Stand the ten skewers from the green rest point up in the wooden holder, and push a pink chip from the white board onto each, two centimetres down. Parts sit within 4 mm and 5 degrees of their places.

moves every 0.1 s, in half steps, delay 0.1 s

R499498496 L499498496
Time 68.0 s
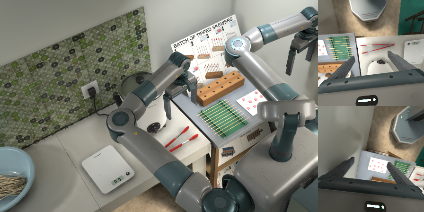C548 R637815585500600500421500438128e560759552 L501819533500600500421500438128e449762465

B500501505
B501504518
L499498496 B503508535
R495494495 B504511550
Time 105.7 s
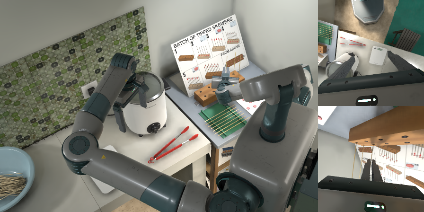C548 R561852629516528595401499517007e627797550 L455782492500600500447500415128e429725411

R489512428465518522500
R487520423453524532500
R486530419444528538500e498502499
R484534419439530542500e500502500
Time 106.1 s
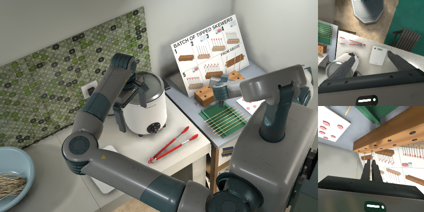C548 R559855617520550584405490529007e627798549 L455782492500600500447500415128e429725411

R484536417435532543500e501502498
R484536417435532543500e507506494
R484536417435532543500
R484536417435532543500
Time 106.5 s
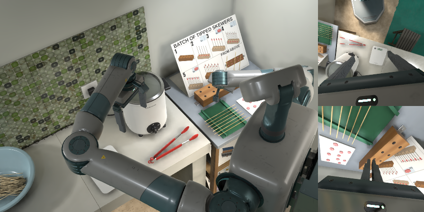C548 R557861603516582555416482551007e628798549 L455782492500600500447500415128e429725411

R484536419435532543500
R484536419435532543500
R485536421435530543500
R486530427442528539500
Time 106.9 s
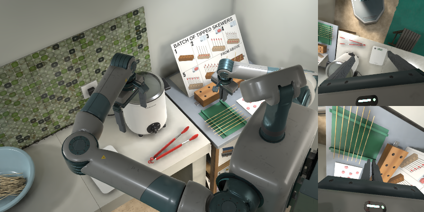C548 R554868589500599517432487572007e632800545 L455782492500600500447500415128e429725411

R489526437449524533500
R491518451463518525500
R493512467474512518500
R497506480486506510500
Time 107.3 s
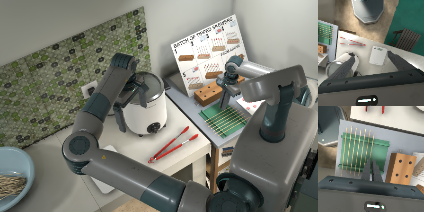C548 R552873579482598490444498583007e635806539 L455782492500600500447500415128e429725411

hold
hold
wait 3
R499504498
R499510498
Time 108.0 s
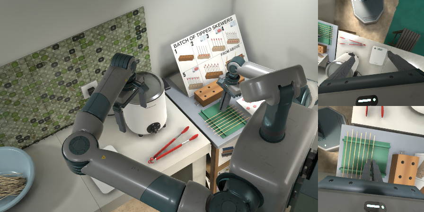C548 R552874578478597486446500584007e635807537 L455782492500600500447500415128e429725411

R499518496
R499522496
R499522498
R499516498
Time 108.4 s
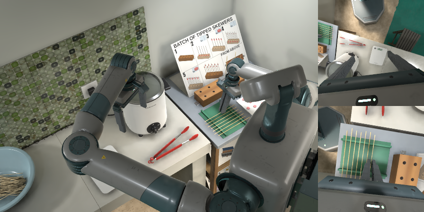C548 R551877577479597486446500584007e635808537 L455782492500600500447500415128e429725411

R500508500
hold
R501498498
hold
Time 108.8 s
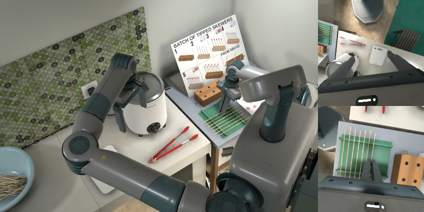C548 R551879578478597486446500584007e634809536 L455782492500600500447500415128e429725411

R501498498500500500493
hold
hold
hold
hold
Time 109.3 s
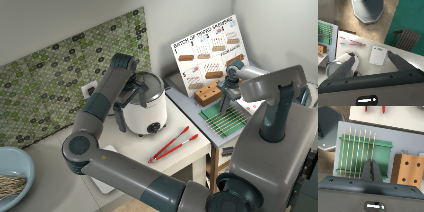C548 R551880578479597486446500584002e634809536 L455782492500600500447500415128e429725411

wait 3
R501490498
R502482499502500499500
R504464507509496495500
R507450517518492489500
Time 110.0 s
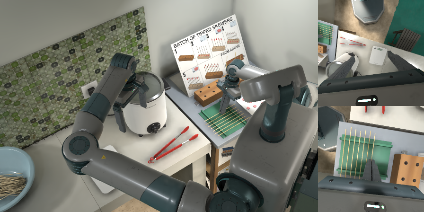C548 R551878578479597486446500584001e634809536 L455782492500600500447500415128e429725411

R513434534530484481500
R520424549542478472500
R526418563554472464500
R530416571562468460500
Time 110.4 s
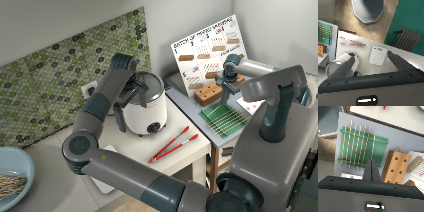C548 R554867584491600504437492577001e635802541 L455782492500600500447500415128e429725411

R531416574565468457500e491436550
R531416576567466457500
R531418576567466457500
R531422576568466454500
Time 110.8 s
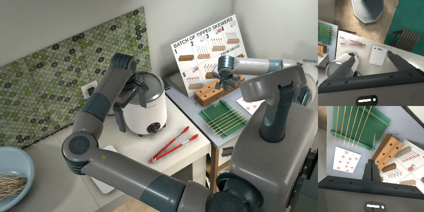C548 R559853598511590542420483557001e635791550 L455782492500600500447500415128e429725411

R529426577569468456500
R529434577569468456500
R527448576567468459500
R523464568564470460500
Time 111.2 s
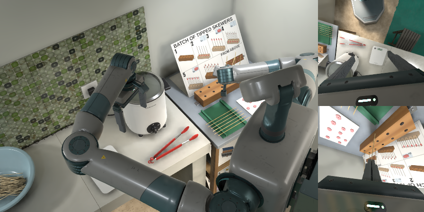C548 R564841612520561577407488534001e634785554 L455782492500600500447500415128e429725411

R518482557553476467500e498510494
R514496544543482476500e496516493
R509504526527488484500
R505510511516494491500
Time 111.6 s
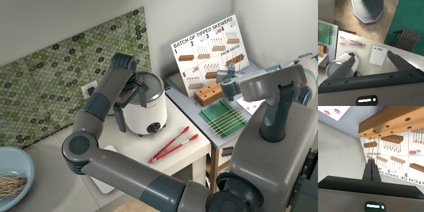C548 R567838622517531594402498518001e635785553 L455782492500600500447500415128e429725411

hold
hold
hold
hold
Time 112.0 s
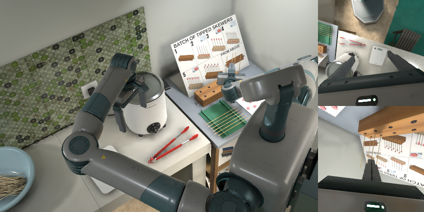C548 R567840623516526595401500516001e634788552 L455782492500600500447500415128e429725411

R502502499
R500508500
R500516500
R499520498
R501528498
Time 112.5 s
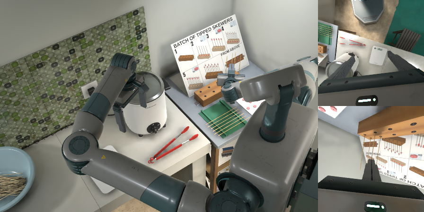C548 R567842624516526595401500516001e634789552 L455782492500600500447500415128e429725411

R501534498
R501544496
R501540498
R501532498
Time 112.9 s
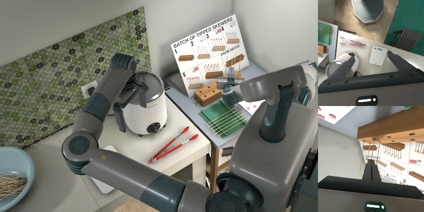C548 R567848624516526595401500516002e633793550 L455782492500600500447500415128e429725411

R501520498
hold
hold
hold
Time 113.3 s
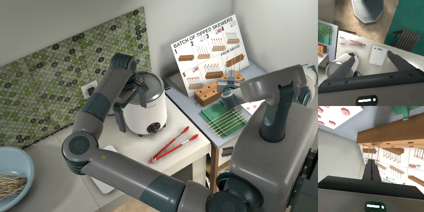C548 R568852624516526595401500516001e632796548 L455782492500600500447500415128e429725411

R499498498500500500510
R501498498500500500507
hold
R501496496
hold
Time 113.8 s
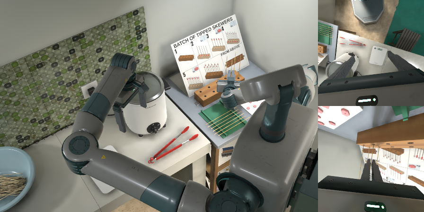C548 R568853624516526595401500516007e632796548 L455782492500600500447500415128e429725411

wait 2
R500496492
R498494484
R495494468495502504500
R492496455488506508500e499500502
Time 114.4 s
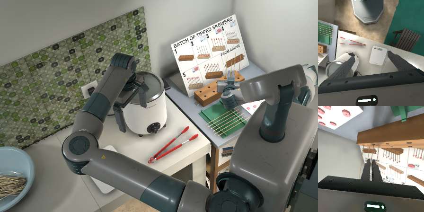C548 R567852622516526595401500516007e632796548 L455782492500600500447500415128e429725411

R486502442476512517500e496502501
R482512434465518524500e494504500
R480522427453524532500e493508498
R479530425444528536500e493508498
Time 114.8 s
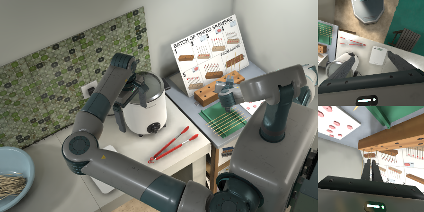C548 R565853612519542589403493524007e632796548 L455782492500600500447500415128e429725411

R477534423438530540500e497508497
R477534423437530542500e500508494
R477536423435532543500e504510491
R477536423435532543500e509512487
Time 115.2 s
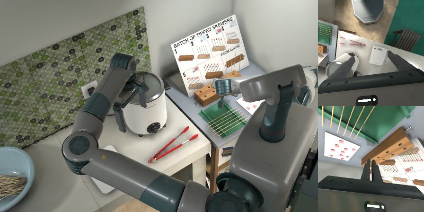C548 R561860600518575563413483545007e632797547 L455782492500600500447500415128e429725411

R475536424435532543500e512514482
R475536424435532543500
R475536424435530543500
R477534425437530542500
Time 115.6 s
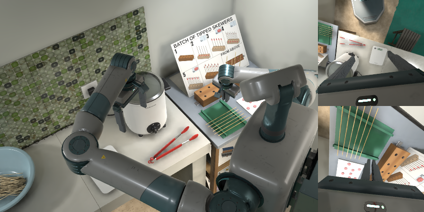C548 R557867587505596527428485568007e634799544 L455782492500600500447500415128e429725411

R479530431442528539500
R482526441451524534500
R485520454463518525500
R492512469474512518500
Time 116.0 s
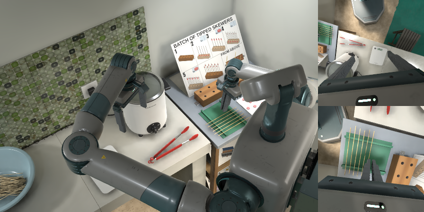C548 R553872576484599494443496582007e637805538 L455782492500600500447500415128e429725411

R495506483486508510500
hold
hold
R501496498500500500500
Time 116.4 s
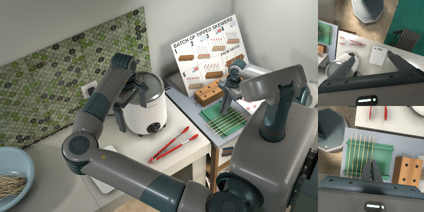C548 R552874573478597486447500585007e638808534 L455782492500600500447500415128e429725411

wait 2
R501504498
R501510498
R499520498
R499524498
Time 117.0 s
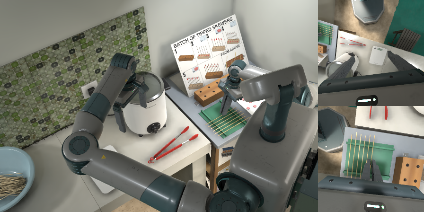C548 R552875573478597486447500585007e638808534 L455782492500600500447500415128e429725411

R499522498500498500500
R501516498
R501508498
hold
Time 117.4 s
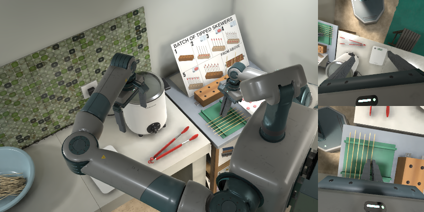C548 R552879573478597486446500584007e637810534 L455782492500600500447500415128e429725411

hold
R501498496502500499493
hold
hold
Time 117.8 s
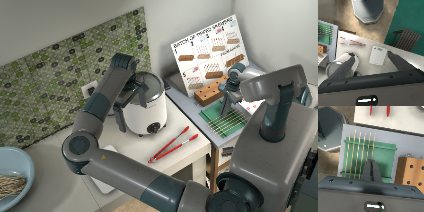C548 R552879573478597486446500584002e637810533 L455782492500600500447500415128e429725411

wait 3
R499492498
R500484500
R500470506505498496500
R500458515512494492500
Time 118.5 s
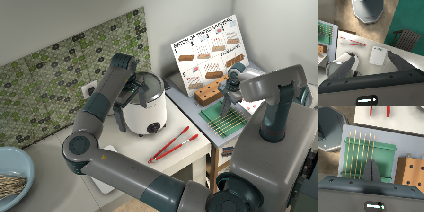C548 R552879573478597486446500584001e637810533 L455782492500600500447500415128e429725411

R500442531525486487500
R500430546536480480500
R500422560548474472500
R499418571556470468500
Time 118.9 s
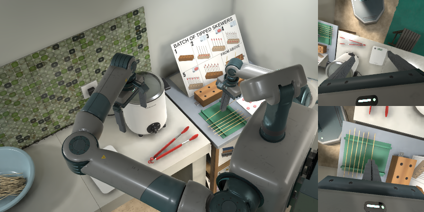C548 R552870578486599498440493580001e637805538 L455782492500600500447500415128e429725411

R498418577561466465500
R499416579563466464500
R499418581563466464500
R499418581565466464500
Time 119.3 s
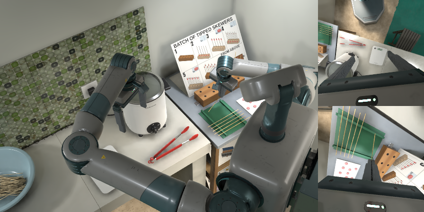C548 R551856591503595531423482562001e632796548 L455782492500600500447500415128e429725411

R499426581565466464500
R499432579565466464500
R496444578565468464500
R496454578565468464500e490494509
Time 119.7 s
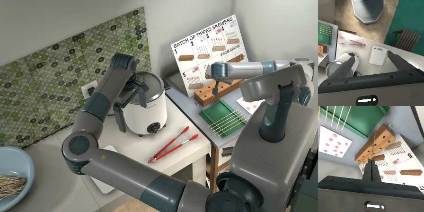C548 R551844605512574566409482537001e628791553 L455782492500600500447500415128e429725411

R497470573561470467500e493500504
R497482565558472470500e496506499
R499496550547478475500
R497504536536484480500
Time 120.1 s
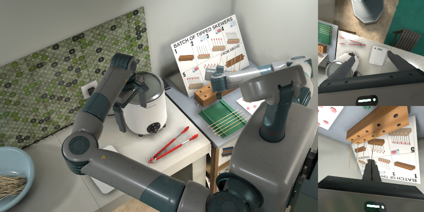C548 R551838619510543590401492515001e627790554 L455782492500600500447500415128e429725411

R500510521522490488500
R498510509512494492500
R501506502
hold
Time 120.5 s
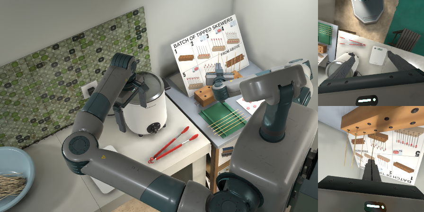C548 R550839624506526596400500507001e626793553 L455782492500600500447500415128e429725411

hold
hold
R501502498
R501508498
R501516498501500502500
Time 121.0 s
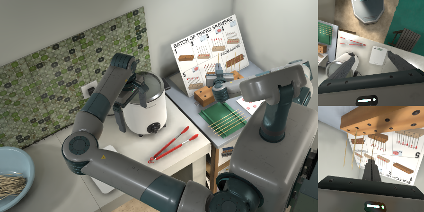C548 R550840624506526596400501506001e626793553 L455782492500600500447500415128e429725411

R501520498
R501528498
R501534498
R501544498
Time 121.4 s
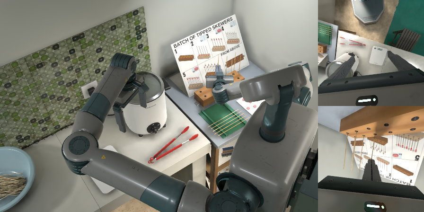C548 R550843624506525597400500506002e625796552 L455782492500600500447500415128e429725411

R501540498
R501532496
R501518496
hold
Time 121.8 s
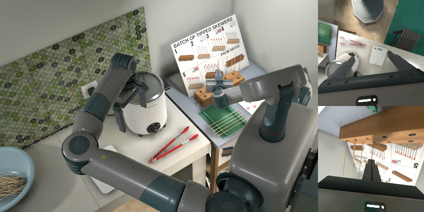C548 R550851624506525597400500506002e624800549 L455782492500600500447500415128e429725411

hold
hold
R499498498498500501510
R499498498500500500507
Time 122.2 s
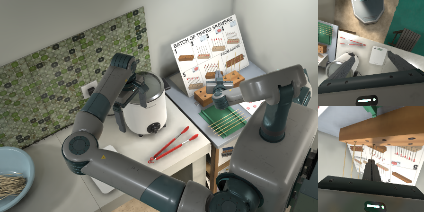C548 R550852624506525597400500506001e624800549 L455782492500600500447500415128e429725411

R501498498500500500500
hold
hold
hold
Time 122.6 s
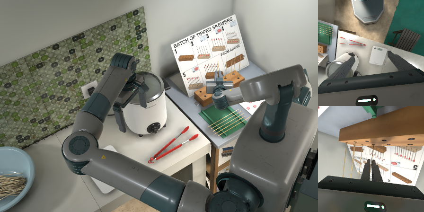C548 R550853624506526596400500506007e624801549 L455782492500600500447500415128e429725411

R499496498
hold
hold
hold
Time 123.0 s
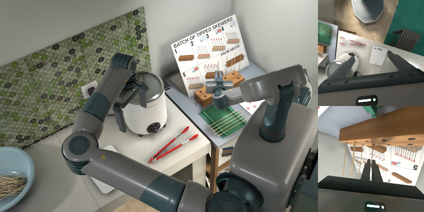C548 R550853624506526596400500506007e624801549 L455782492500600500447500415128e429725411

R501494489
R501492481498500501500
R501494466495502504500e501498502
R500496454488506508500
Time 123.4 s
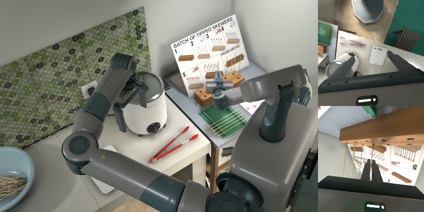C548 R550852623506526596400500506007e624800549 L455782492500600500447500415128e429725411

R500504438475514515500
R503512427462520521500
R505522420450526528500
R506530417441532533500e503502497
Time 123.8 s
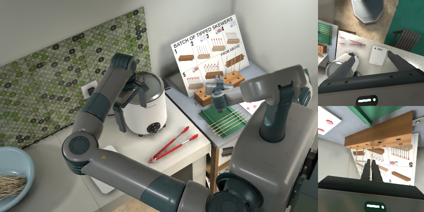C548 R550853614509539592401493513007e625800549 L455782492500600500447500415128e429725411

R508534417435534536500
R508536417434536539500
R508536417434536539500
R506536417432536539500
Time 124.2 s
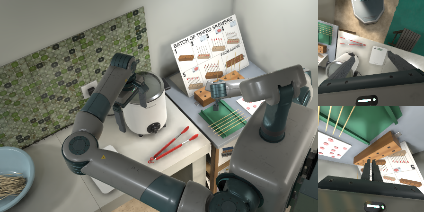C548 R552859600513571569408482536007e627800548 L455782492500600500447500415128e429725411

R508536417432536539500e531500483
R508536417432536539500
R508536417434536539500
R506534417434534539500
